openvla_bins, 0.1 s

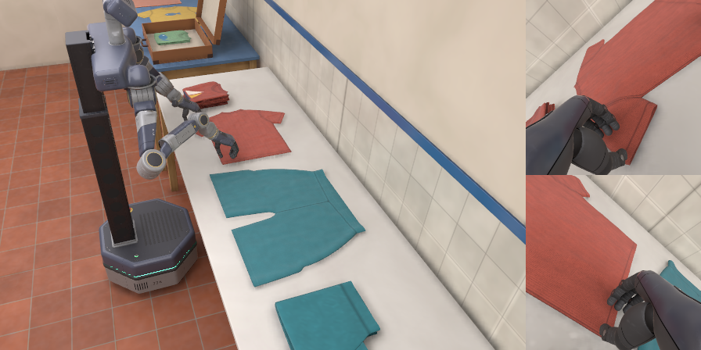R -165 -93 2046, -1 79 62, 94 -20 26, 29, tips 15 25 124, 21 69 125, 4 69 125, -12 70 122, -28 71 109. L -345 -256 2250, -1 79 62, -95 19 -26, 29, tips 15 -25 124, 21 -69 125, 4 -69 125, -12 -70 122, -27 -71 109. Base. Camera 1226, 1 -79 -62

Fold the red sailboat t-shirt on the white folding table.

128 130 129 128 128 128 76 128 128 128 128 128 128 128 128 128 128 128 128 128 128 128 128 130 130 128 128 128 77 128 128 128 128 128 128 128 128 128 128 128 128 128 128 128 128 128 128
